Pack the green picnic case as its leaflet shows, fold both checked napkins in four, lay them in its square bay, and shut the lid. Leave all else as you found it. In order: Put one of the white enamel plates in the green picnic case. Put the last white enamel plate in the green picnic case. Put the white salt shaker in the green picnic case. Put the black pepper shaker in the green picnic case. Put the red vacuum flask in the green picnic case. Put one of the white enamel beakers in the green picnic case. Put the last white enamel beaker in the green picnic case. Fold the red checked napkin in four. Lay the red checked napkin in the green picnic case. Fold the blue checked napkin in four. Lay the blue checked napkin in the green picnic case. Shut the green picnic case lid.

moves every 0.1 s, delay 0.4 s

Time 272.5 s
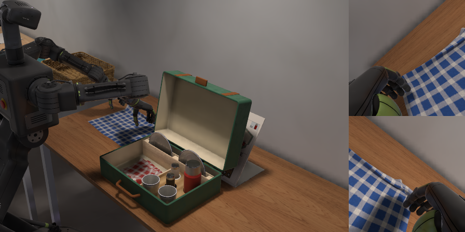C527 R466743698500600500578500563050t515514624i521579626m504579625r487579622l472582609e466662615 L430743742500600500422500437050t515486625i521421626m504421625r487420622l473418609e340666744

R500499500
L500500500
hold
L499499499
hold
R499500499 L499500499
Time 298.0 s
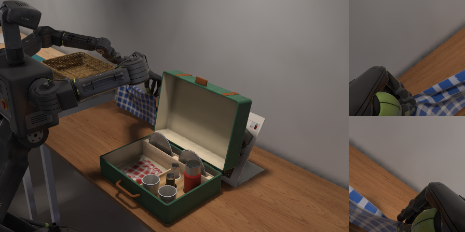C527 R477710707500600500576500565000t515535625i522548625m503550626r487547622l472549609e465646615 L439709750500600500425500434000t514458624i521451625m503450627r487453622l472451609e344652743

R480532481507500492500 L481532480507500492500
R479532479507500492500 L479532479507500492500
R477530479507499492500e504522493 L478531478507500492500
R477528478507499493500e503522495 L477528478507499493500
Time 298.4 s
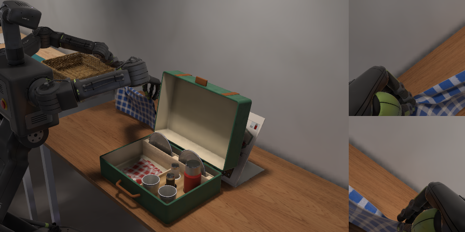C527 R475715705505600504575494566000t515535625i522548625m503550626r487547622l472549609e466648612 L437714748504600504425506434000t514458624i521451625m503450627r487453622l472451609e341653744

R477527478506500494500e501524497 L477527477506499493500e497513500
R477527478506500494500e500526499 L477526477506500493500e494525498
R477527478506500493500e498528501 L477526478506500494500
R477525478505500494500e497528501 L476526478506500494500
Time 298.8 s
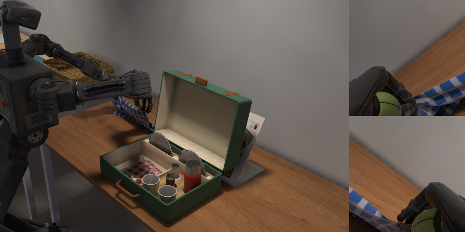C527 R467728697517598514573478565000t515535625i522548625m503550626r487547622l472549609e468657608 L429728739516598514427521435000t514458624i521451625m503450627r487453622l472451609e335663746

R477522479504500495500e496527501 L478522478505500494500
R479520480503499496500e495524502 L479520479504500496500
R481516482502499497500e495519502 L481515482
R483512484501500499500e496515501 L482512484501500499500
